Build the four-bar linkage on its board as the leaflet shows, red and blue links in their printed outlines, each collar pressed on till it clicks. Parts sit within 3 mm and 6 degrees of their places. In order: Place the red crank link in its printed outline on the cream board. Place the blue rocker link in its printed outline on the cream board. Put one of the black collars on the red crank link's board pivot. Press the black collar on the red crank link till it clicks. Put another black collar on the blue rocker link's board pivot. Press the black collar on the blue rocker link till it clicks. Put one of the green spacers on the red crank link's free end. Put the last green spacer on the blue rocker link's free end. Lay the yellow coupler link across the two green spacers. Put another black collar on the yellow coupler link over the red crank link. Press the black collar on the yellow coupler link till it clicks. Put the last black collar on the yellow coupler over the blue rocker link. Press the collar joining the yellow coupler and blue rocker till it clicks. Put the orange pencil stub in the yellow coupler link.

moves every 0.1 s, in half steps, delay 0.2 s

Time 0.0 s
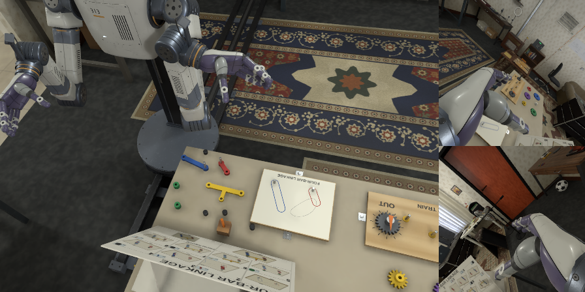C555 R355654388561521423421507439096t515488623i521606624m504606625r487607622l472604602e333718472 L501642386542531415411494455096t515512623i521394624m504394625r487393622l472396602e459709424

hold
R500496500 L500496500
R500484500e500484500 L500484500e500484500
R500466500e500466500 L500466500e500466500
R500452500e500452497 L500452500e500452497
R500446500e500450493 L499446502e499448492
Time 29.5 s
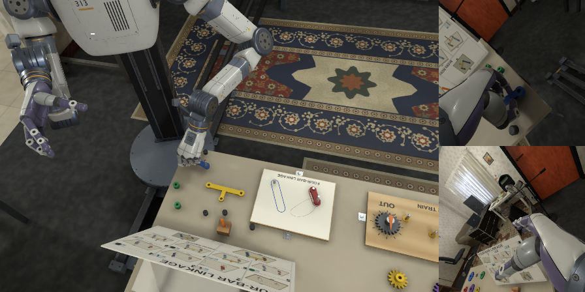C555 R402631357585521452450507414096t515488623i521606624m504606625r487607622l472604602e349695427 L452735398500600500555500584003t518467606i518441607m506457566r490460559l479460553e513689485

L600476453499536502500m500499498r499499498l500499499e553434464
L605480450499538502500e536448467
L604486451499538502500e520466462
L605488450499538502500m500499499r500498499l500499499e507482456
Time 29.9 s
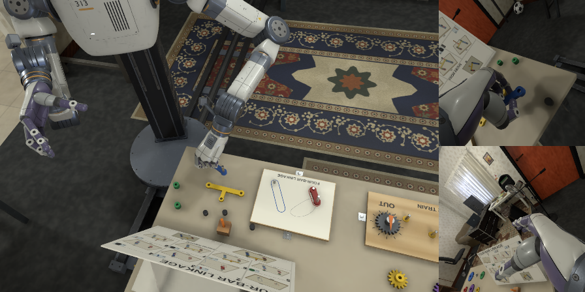C555 R402631357585521452450507414096t515488623i521606624m504606625r487607622l472604602e349695427 L470729389500600499572500569003t518467606i518441607m506456564r490459557l479459552e525676478

L604494451500538503500
L604496451499540502500
L601500452499540502500
L604502451500538500500
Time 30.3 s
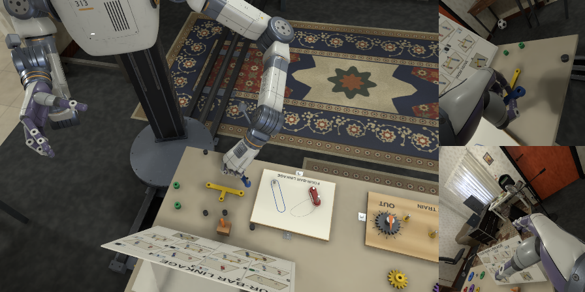C555 R402631357585521452450507414096t515488623i521606624m504606625r487607622l472604602e349695427 L492727379498600499588502547004t518467606i518441607m506455562r490457556l478458551e527671470

L599506455500536500500
L585510460500532500500
L567514469500526500500
L541518480500516497500
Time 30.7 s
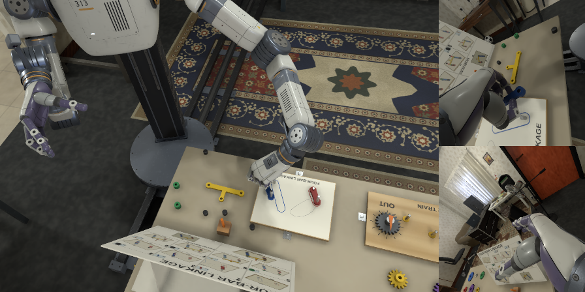C555 R402631357585521452450507414096t515488623i521606624m504606625r487607622l472604602e349695426 L512727370496600499597504523004t518467606i518441607m506455562r490457556l478458551e522670452

L520518492500508497500
hold
L504504501
hold
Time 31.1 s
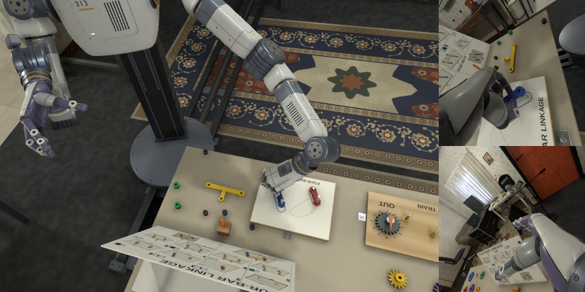C555 R402631357585521452450507414096t515488623i521606624m504606625r487607622l472604602e349695426 L519730366495600499599505512004t518467606i518441607m506455562r490457556l478458551e516666438

L500500500501500498500
L500500500
hold
L500504500500502500500
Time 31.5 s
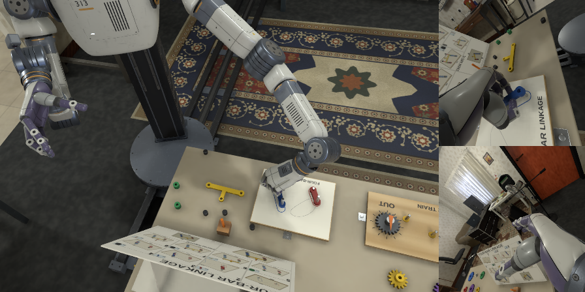C555 R402631357585521452450507414096t515488623i521606624m504606625r487607622l472604602e349695427 L520731366496600500599504512004t518467606i518441607m506455562r490457556l478458551e516666438

L500506497500504500500
L500510497500504500500
L498512499
L500510500
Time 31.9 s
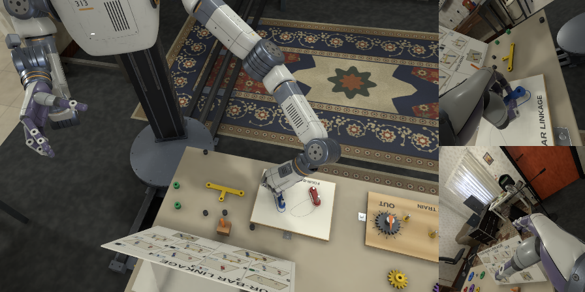C555 R402631357585521452450507414096t515488623i521606624m504606625r487607622l472604602e349695427 L520731366496600500599504511004t518467606i518441607m506455562r490457556l478458551e515666436

L500506500
L500504500
hold
hold
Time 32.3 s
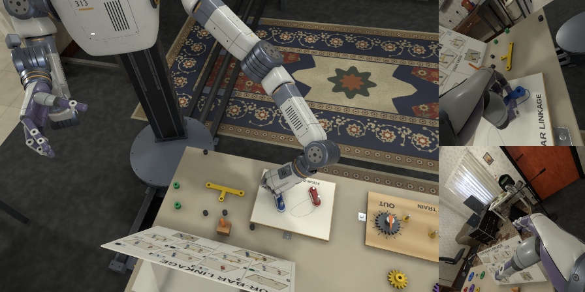C555 R402631357585521452450507414096t515488623i521606624m504606625r487607622l472604602e349695427 L520733366496600500599504510004t518467606i518441607m506455562r490457556l478458551e514666435

hold
L500508500
L500518500
L500520500
L500516500
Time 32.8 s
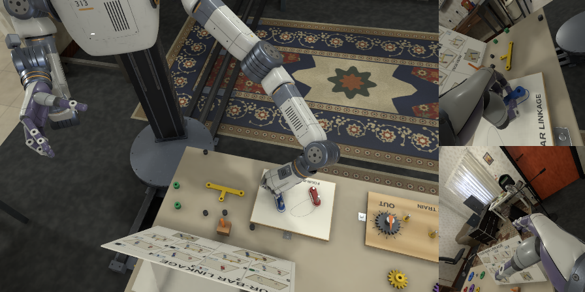C555 R402631357585521452450507414096t515488623i521606624m504606625r487607622l472604602e349695427 L520734366496600500599504510004t518467606i518441607m506455562r490457556l478458551e514666435

hold
Lt500491496i502511494
hold
hold
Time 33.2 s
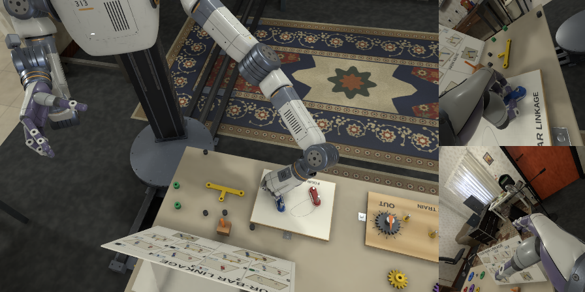C555 R402631357585521452450507414096t515488623i521606624m504606625r487607622l472604602e349695426 L520737366496600500599504510004t518467606i518441607m506455562r490457556l478458551e512666433

Lt500495498i501506497
Lt500500499i500501500
Lt500502500i500498500
L501500498t500505500i499496500
L501488498t500507501i499492500m500501503r500501502l500501501
L500474500t500507501i499493500m500501506r500504504l501503503
L498456503t500502500i500496500m500500507r500501505l500502504
L493442507m500500506r500501503l501501506
